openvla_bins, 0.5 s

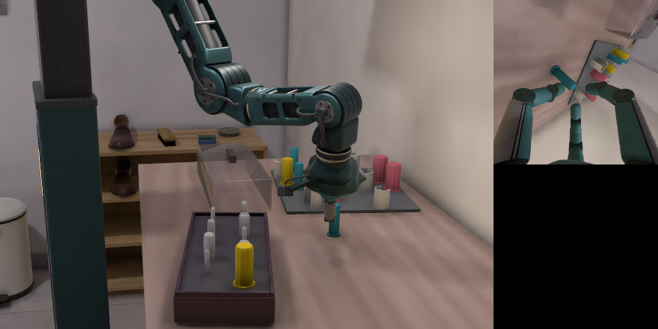R 166 60 1213, 13 39 91, 16 -91 37, 37, tips 0 -28 152, 23 13 152, -22 12 152. Base. Camera 1279, 1 -96 -29

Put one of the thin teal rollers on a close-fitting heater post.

132 124 136 71 113 150 62 128 129 128 128 128 129 127 129 129 128 128 128
